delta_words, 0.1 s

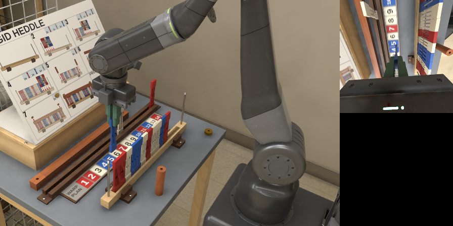R -98 639 847, 0 100 -1, 86 0 -51, 7. Base. Camera 801, 5 58 81, 100 -9 0

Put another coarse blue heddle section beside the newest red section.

R right 40 away 38 tipaway 0 close 7 B500500500
